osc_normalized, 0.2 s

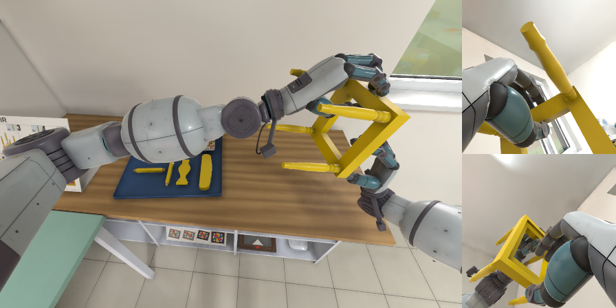R 545 -253 328, 5 94 35, 6 -35 94, 56, tips 21 20 153, 30 96 154, 6 96 154. L 557 -223 491, 19 -94 -30, -6 29 -96, 23, tips 21 -35 153, 34 -78 154, 9 -78 153. Base. Head 6 46. Camera 185 8 686, 69 7 -72, 10 -99 0

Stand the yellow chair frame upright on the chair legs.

[0.024, 0.140, 0.066, -0.044, -0.019, 0.007, 0.06, 0.000, 0.000, 0.000, 0.000, 0.000, 0.000, 0.000, 0.000, 0.000, 0.000, 0.000, 0.000, 0.000, 0.000, 0.000, 0.87, 0.000, 0.000, 0.000, 0.000, 0.000, 0.000, 0.000, 0.000, 0.000, 0.000, 0.000, 0.000, 0.000, 0.000]
